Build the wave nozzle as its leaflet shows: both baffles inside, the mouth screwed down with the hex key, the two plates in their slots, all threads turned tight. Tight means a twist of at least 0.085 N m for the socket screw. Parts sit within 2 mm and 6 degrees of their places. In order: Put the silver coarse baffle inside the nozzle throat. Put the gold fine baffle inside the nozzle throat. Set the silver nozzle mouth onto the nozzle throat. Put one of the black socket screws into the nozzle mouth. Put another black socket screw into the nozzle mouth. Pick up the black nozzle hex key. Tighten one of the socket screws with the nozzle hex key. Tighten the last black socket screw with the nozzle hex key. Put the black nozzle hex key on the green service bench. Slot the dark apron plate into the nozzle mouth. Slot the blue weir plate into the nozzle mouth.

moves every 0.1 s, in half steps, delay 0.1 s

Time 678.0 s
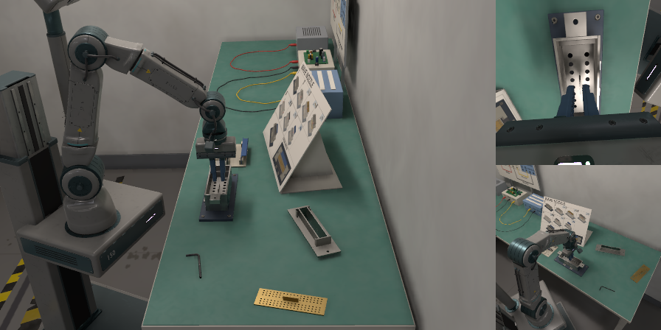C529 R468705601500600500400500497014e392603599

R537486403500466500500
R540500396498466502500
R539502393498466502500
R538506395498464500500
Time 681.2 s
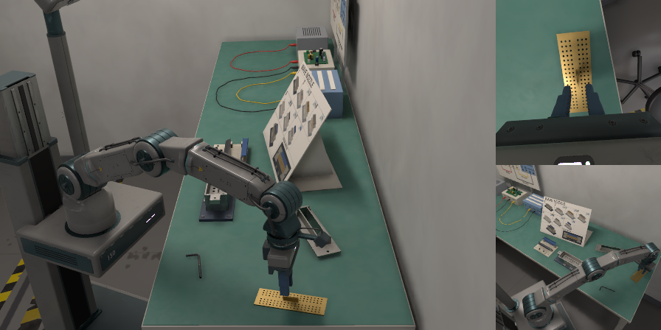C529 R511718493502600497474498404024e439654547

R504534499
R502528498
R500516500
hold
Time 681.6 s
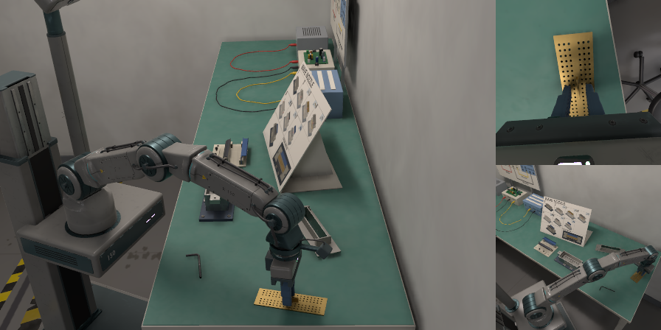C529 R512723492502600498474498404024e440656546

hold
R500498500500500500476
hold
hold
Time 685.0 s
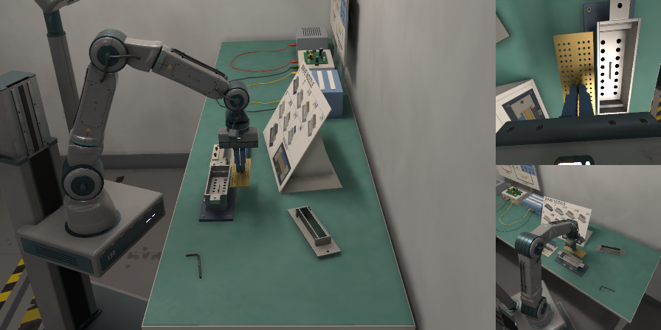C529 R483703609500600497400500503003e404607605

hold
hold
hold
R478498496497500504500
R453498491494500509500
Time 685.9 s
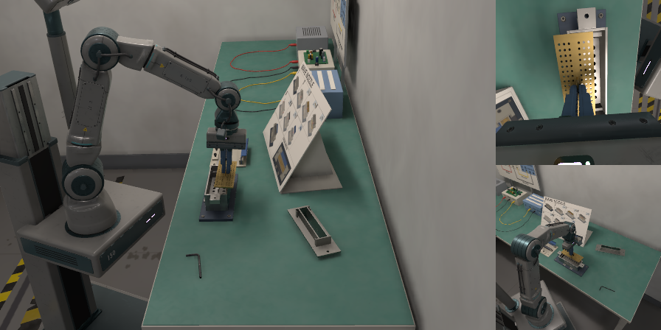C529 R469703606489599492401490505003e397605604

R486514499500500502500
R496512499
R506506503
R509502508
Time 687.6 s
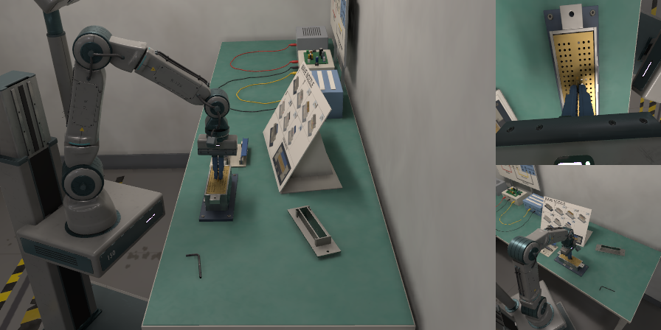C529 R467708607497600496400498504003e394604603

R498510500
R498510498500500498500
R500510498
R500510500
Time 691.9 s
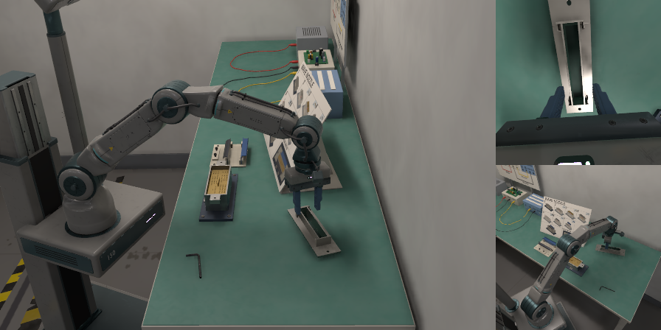C529 R529712563500600500404500471046e446639585

R512534472
R508534481
R503530493
R500516500
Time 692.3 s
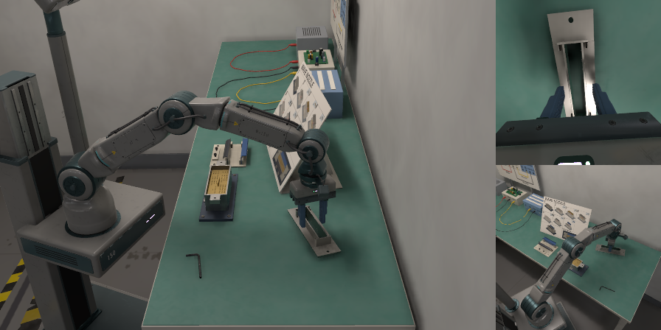C529 R532719558499600500404499472046e449644583

R500506500
hold
R500500500500500500460
R500500500500500500460
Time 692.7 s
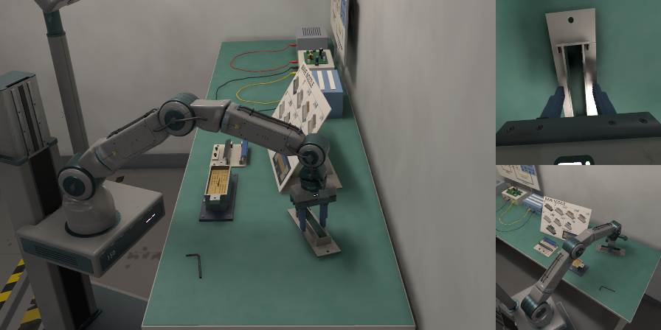C529 R532721558500600500404499472034e449644583

R498500500500500500466
hold
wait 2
R491478502
R480456510500502500500
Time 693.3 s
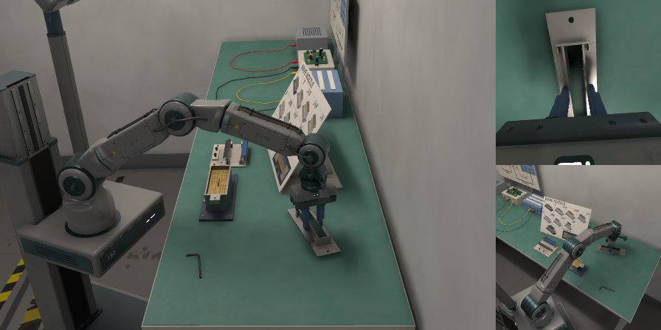C529 R531721558499600500404499472028e449643583

R450446529498508498500
R418454545500514500500
R400462554500514500500
R400468556500514500500
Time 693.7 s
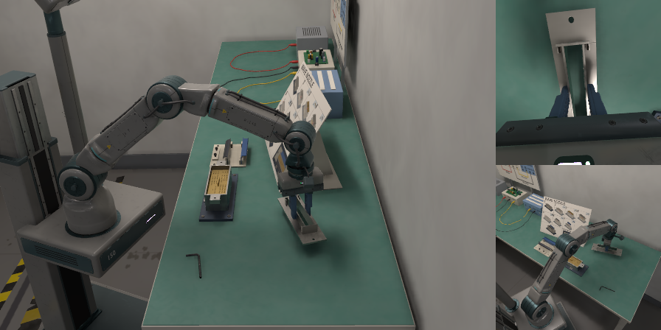C529 R519712565500600499402500478028e435626590

R404472565500516500500
R412472575502516502500
R427472586502516502500
R441472597500516500500
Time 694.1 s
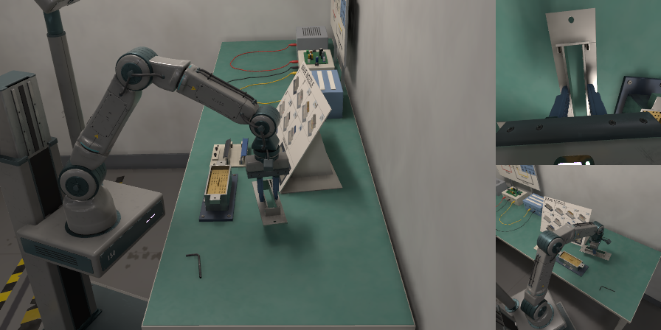C529 R499707580500600499401500490028e417613598

R450472602500514500500
R455474599500514500500
R465480579502512500500
R475484556502508500500
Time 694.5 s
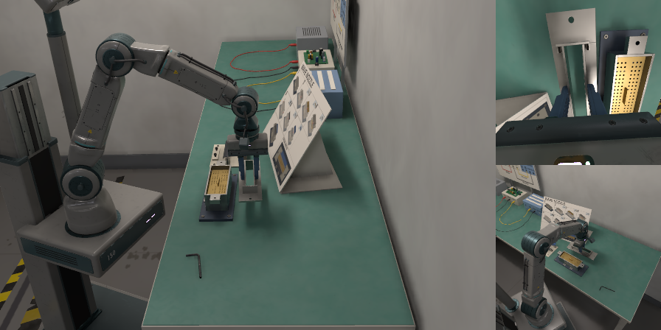C529 R488702601500600499400500501028e406608603

R486490532
R493492517500502500500
R497494507
hold
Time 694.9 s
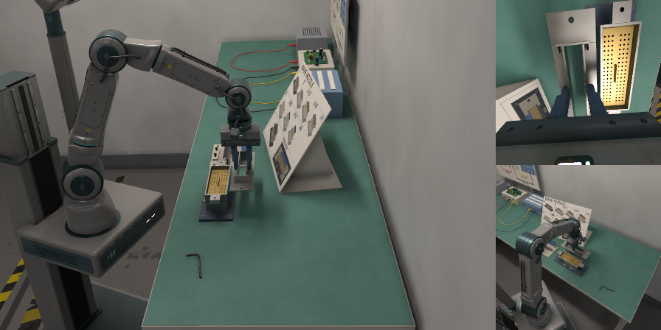C529 R485701607500600499400500504028e404607604

hold
hold
R476496495499500504500
R451496493496500509500
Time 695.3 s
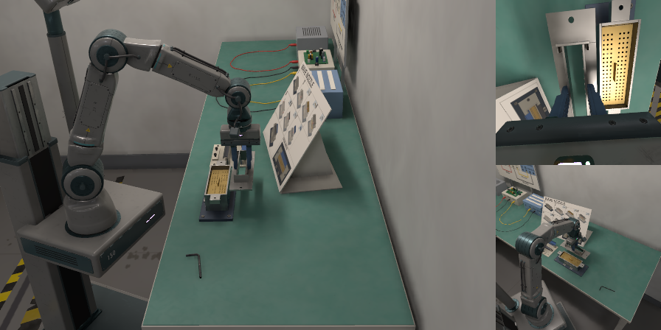C529 R483701607499600499400499504028e403607604

R427496488495500513500
R421496487495500513500
R437502490498500510500
R462508497499500506500
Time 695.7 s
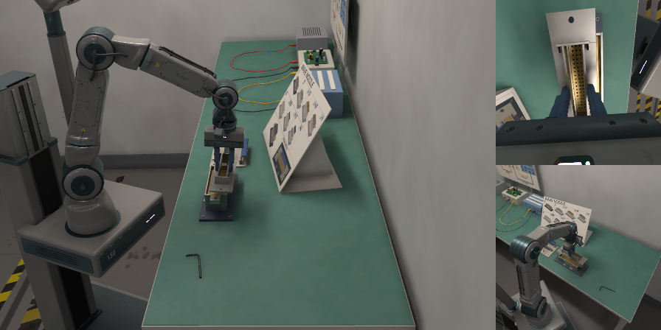C529 R468701605490599496401491504028e395604602

R484512499
R496510501
R503504505
R509498508
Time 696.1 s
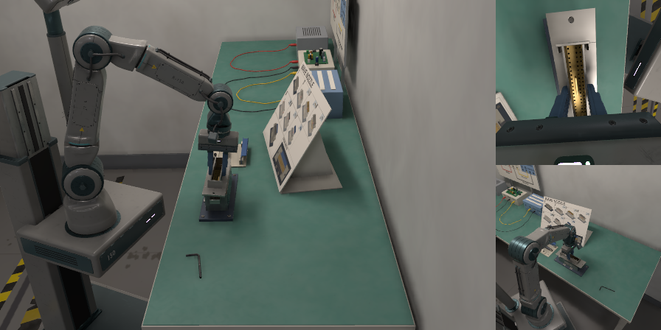C529 R467704605489599496401489505028e395604603

R507496505
hold
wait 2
R502498502
R500498502502502498500
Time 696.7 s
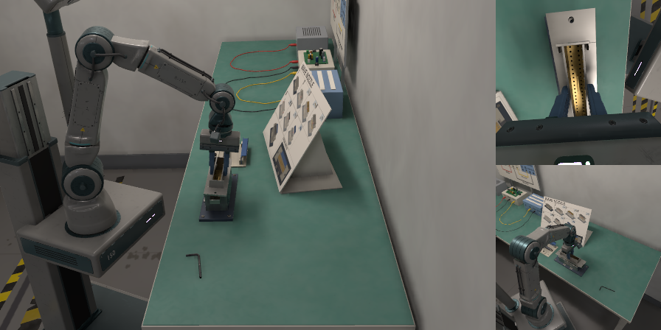C529 R467704606489599496401489504028e396604603

R500500502505502497500
R500502502505500495500
R500502502504500489500
R498502502503500486500
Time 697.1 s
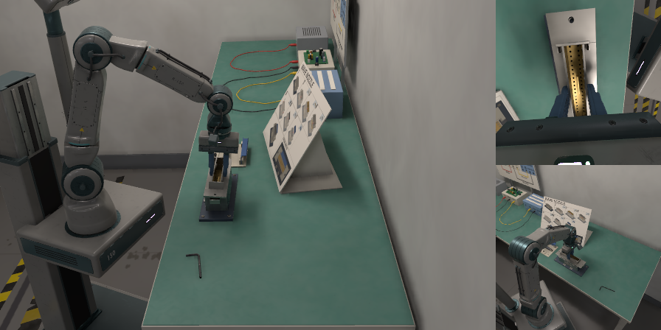C529 R467705605493600499400493504028e394604602

R498500500500500488500
R496500497502500492500
R496500497501500496500
R498500498
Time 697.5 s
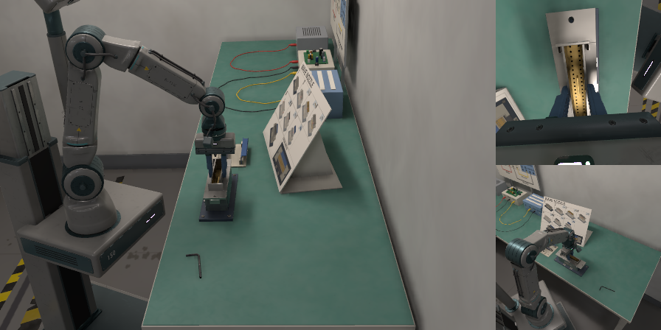C529 R466706605500600500400500504028e390603601

hold
hold
R500496500
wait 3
R500500500500500500516
hold
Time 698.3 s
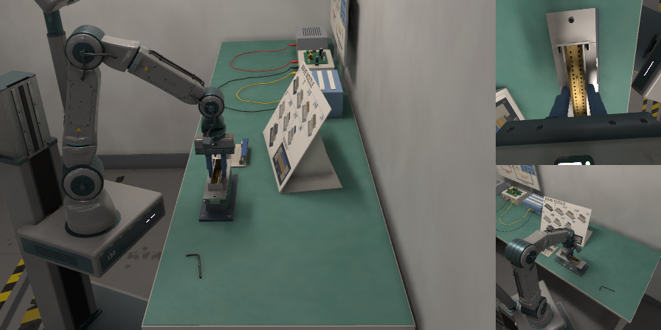C529 R466706605500600500400500504043e391603601

hold
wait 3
R498480500
R497460506500498500500
R496454532500482500500
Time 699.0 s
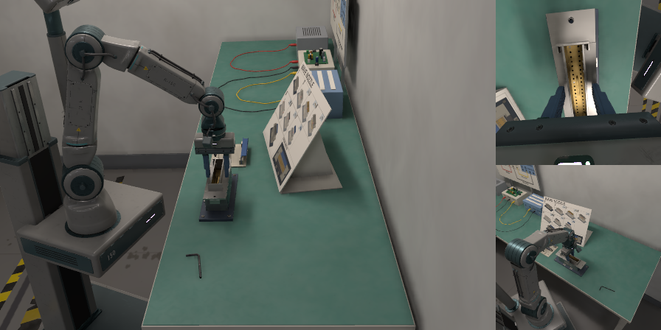C529 R466703605500600499400500504044e388602601

R496460562500466500478
R494474584500458500500
R491486592500454500500
R490496596500450500500
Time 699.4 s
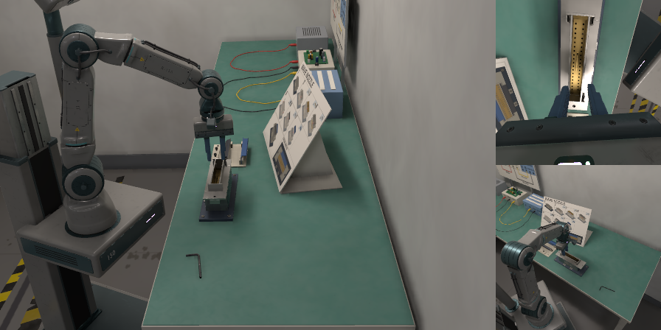C529 R465695619500600499402500479022e386602602

R490500596500450500500
R492510594502450500500
R492520594502452500500
R491530592500452500500
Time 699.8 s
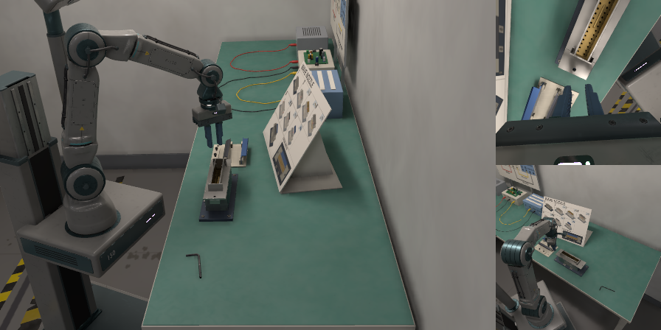C529 R463697640500600499417500444022e391603607

R491536590500454500500
R491540588502454500500
R491540588502454500500
R492538586500456500500
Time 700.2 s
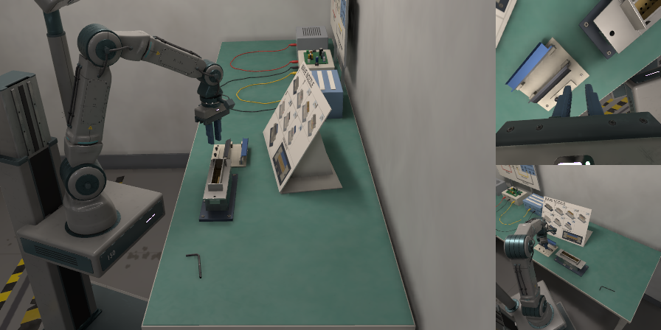C529 R461705660500600499442499419022e399607615

R493536578500458500500
R495528558502468500500
R497520538502480500500
R498514520
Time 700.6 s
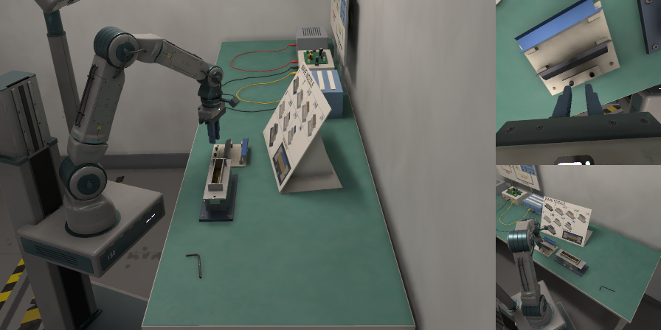C529 R460712675499600499466499406022e406611621

R498512508500496500500
R500506500
R500502498
hold
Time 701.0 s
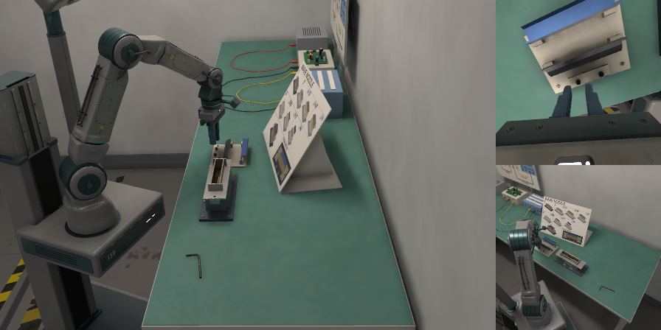C529 R460714676499600499469499405022e406611622

hold
hold
R502512498
R504526499
R504530499500502498500
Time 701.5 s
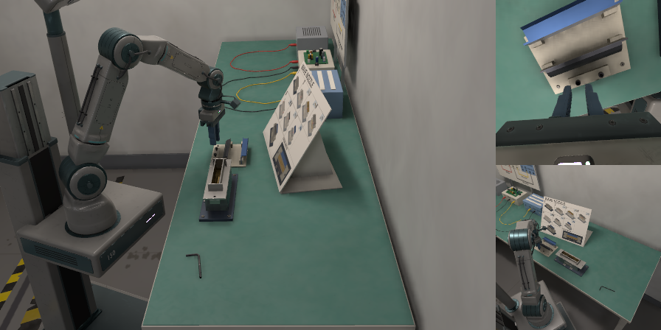C529 R460716676499600500469499405022e408612623

R504526499
R500514498
R500506500
hold
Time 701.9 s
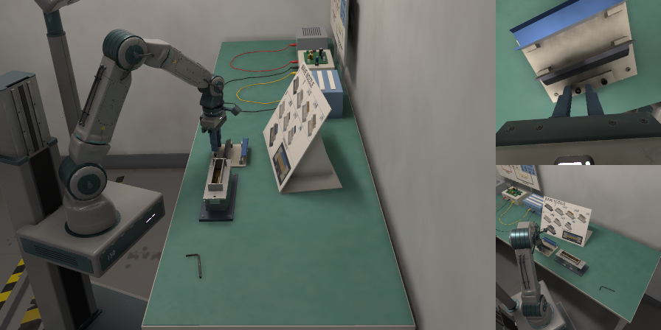C529 R461720676500600500468500405022e409613624

R500500500500498500478
hold
hold
hold
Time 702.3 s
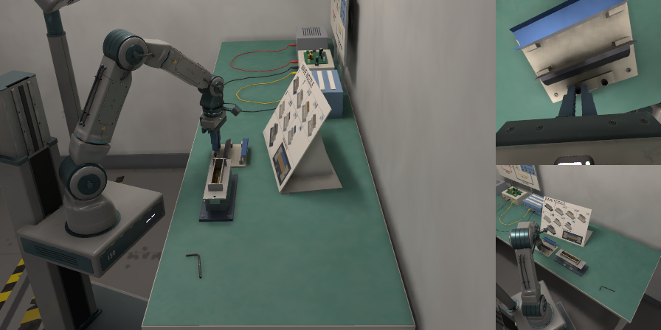C529 R461720676500600500469500405009e409613624

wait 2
R500476498
R501454494500492500500
R503448474500470500500
R507456454500446500500
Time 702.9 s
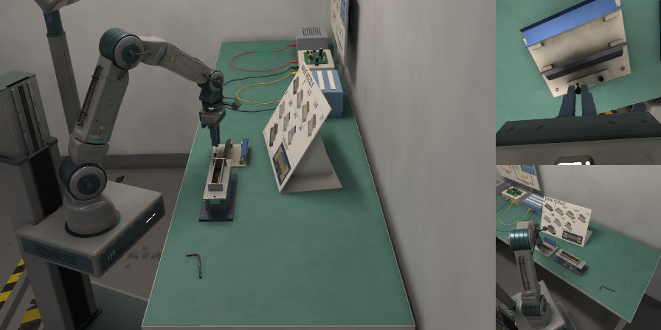C529 R461713674501600500479500402009e406610620

R509462443500430500500
R508468438500424500500
R508472436500422502500
R508472436498422500500
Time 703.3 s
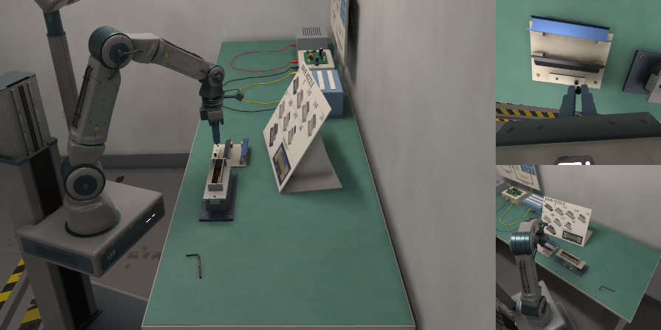C529 R463705661500600500533500406009e402607611

R510472437498422500500
R508472436500422500500
R510474437500422500500
R508472436498422500500
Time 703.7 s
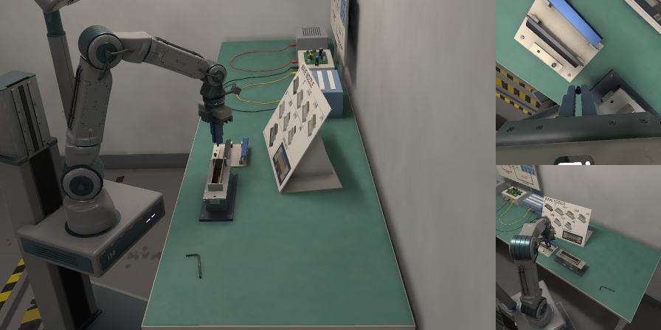C529 R465699647500600501580500440009e396604605

R508472436498422500500
R510476439500424500500
R508490447500434500500
R506506456498446498500
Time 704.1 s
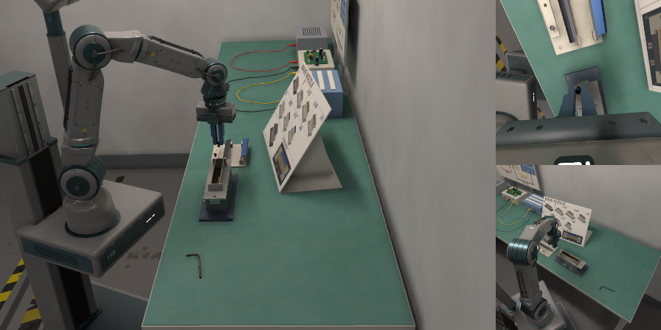C529 R467695634500600500600500490009e392603602

R503524474498468498500
R502532492500488500500
R502528500
R500514500
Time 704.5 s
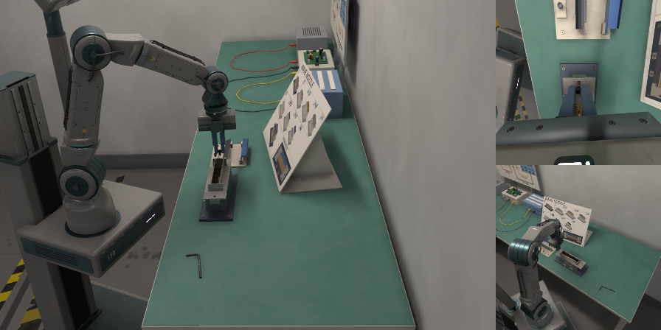C529 R467700631500600500600500505009e394604601

R498506500
hold
hold
R500500500
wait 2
R500502500
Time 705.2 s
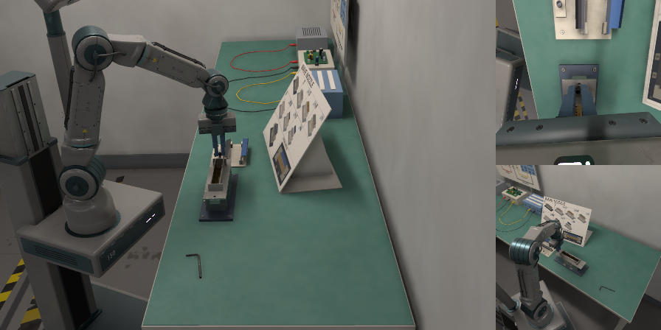C529 R467701631500600500600500505009e394604601

R502506500
R502510500
R502510498
R500510498
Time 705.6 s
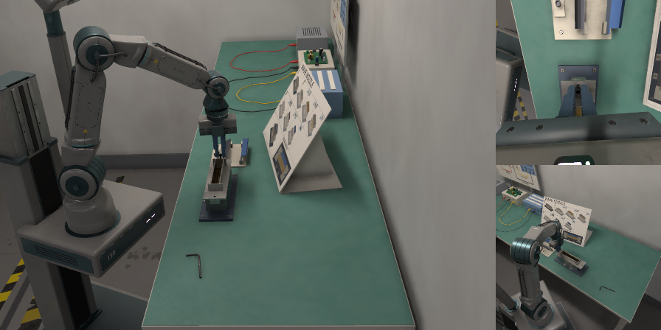C529 R468703631500600500600500505009e395604601

R500508500
R500508500
R500510500
R500510500
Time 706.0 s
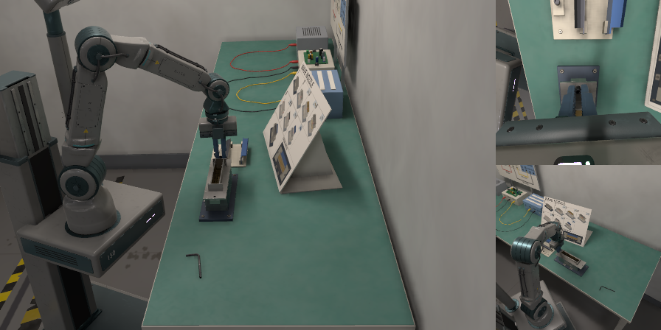C529 R468705631500600500600500505009e396604601

R500508500
R500506500
hold
hold
R500500500
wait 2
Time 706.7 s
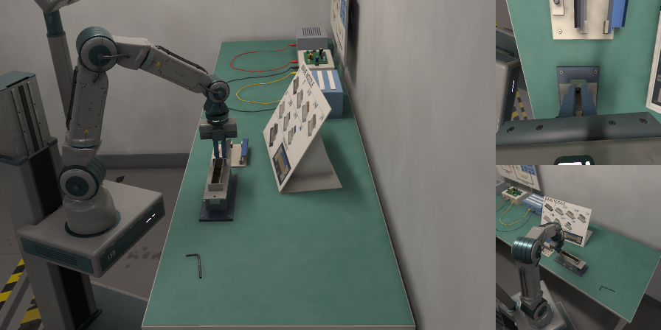C529 R468706631500600500600500505009e397604601

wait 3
R500500500500520500500
R500502500500558500500
R500504500500584500500
R500504500500592500500
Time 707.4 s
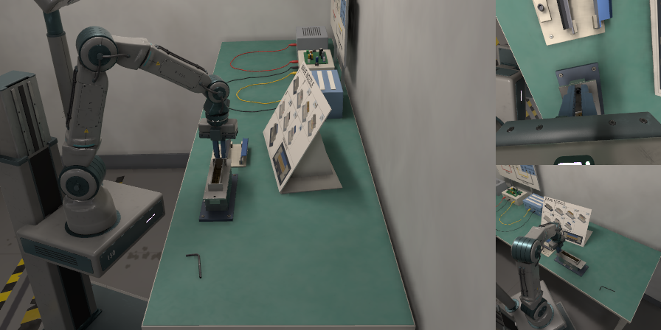C529 R468706631500600500595500469009e397604602

R500504500500592502500
R500504500500592502500
R500504500500594500500
R500504500502594500500
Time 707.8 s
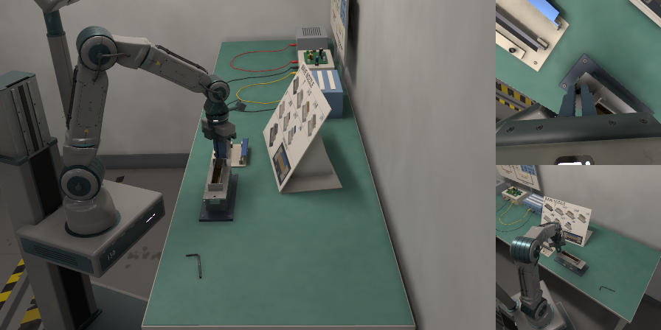C529 R468706631500600499553499415009e396604603

R500502500502594500500
R500502500500594500500
R500502500500592500500
R500504500500592500500
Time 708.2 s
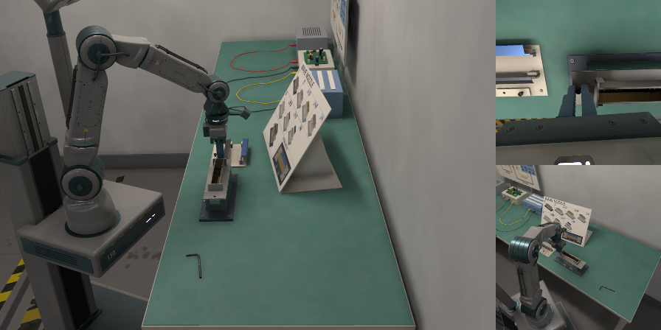C529 R468706631500600500485500401009e396604604

R500504500502592500500
R500504500502592500500
R500504500500592500500
R500502500500594502500
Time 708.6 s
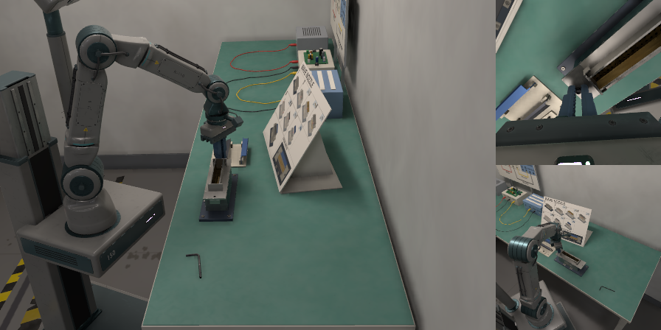C529 R468706631500600500426500433009e395604605

R500502500502594500500
R500504500502592500500
R500504500500592500500
R500502500500592502500
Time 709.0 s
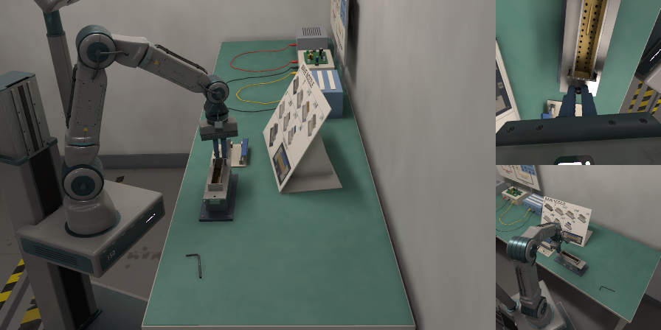C529 R468706631500600500400500497009e395604606

R500502500500592500500
R500504500500594500500
R500504500500594500500
R500502500500592500500
